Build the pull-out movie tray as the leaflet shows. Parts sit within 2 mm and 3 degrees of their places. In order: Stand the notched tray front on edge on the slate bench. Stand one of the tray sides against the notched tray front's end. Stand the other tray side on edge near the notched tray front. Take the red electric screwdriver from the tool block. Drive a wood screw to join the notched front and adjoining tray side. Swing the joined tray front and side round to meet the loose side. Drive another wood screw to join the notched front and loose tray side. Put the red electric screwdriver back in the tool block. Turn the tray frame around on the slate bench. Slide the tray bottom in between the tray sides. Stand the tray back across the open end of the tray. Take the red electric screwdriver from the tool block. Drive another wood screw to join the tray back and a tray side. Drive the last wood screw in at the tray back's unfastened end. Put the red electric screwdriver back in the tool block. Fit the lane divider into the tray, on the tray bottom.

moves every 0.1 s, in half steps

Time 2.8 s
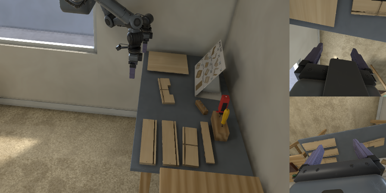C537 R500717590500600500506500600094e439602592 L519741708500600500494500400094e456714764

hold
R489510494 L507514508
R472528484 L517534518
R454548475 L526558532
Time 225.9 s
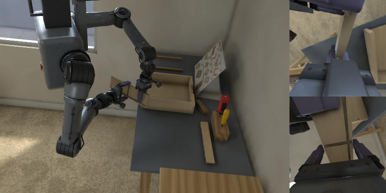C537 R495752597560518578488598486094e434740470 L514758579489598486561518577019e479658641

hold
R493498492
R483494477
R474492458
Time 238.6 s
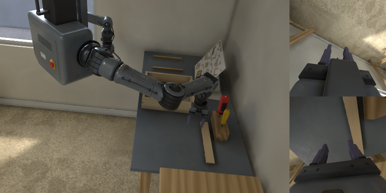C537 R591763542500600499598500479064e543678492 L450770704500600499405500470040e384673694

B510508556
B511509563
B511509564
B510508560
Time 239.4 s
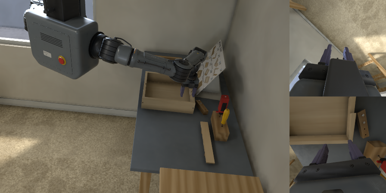C537 R588763606500600500600500509064e557678543 L406770719500600500418500443040e345673688

hold
hold
hold
hold
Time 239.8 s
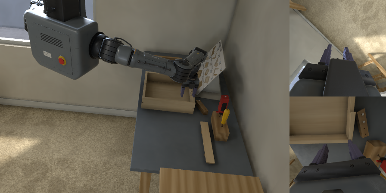C537 R588763605500600500600500508064e557678542 L406770718500600499418500443040e346673688

hold
hold
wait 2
R505498504501500498500
R516490512504500495500
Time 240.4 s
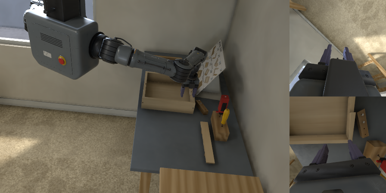C537 R588763605500600500600500508064e557678542 L406770718500600499418500443040e346673688

R529480525507498488500
R543470535509498482500e499504504
R557460541511500478500e498508509
R569448548515500474500e500502507
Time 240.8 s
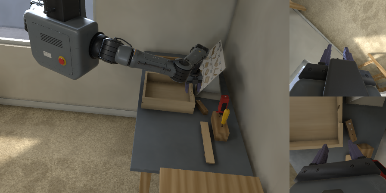C537 R597756612512599507599487509064e557679544 L406770718500600499418500443040e346673688

R582432550514502468500e500498510
R591420546515506464500e500502513
R598408539516510462500e498506509
R602398525513514462500e498506509
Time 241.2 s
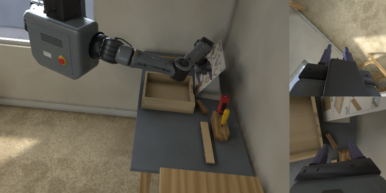C537 R617739622538591517592462501064e557679546 L406770718500600499418500443040e346673688

R605388507512520461500e499504512
R604384486509526464500e498506509
R596390463506532469500e499504512
R587400438502538474500e498508509
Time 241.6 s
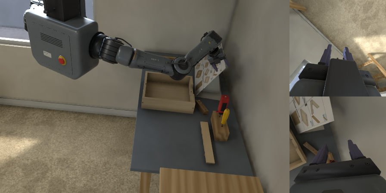C537 R639715620562577513578440482064e557680549 L406770718500600499418500443040e346673688

R573412417502542481500e497510508
R557432398500546490500e496510505
R542454389502550501500e498508509
R527486392512554511500e497510510
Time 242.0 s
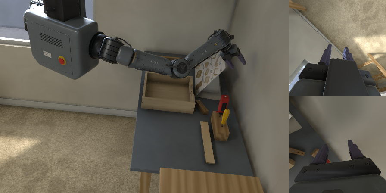C537 R652700602569572494565435460064e556681551 L406770718500600499418500443040e346673688

R513518404524558518500e496514509
R499546419535564524500e494512511
R489566439539564527500e496508512
R479576454537562531500e496510512
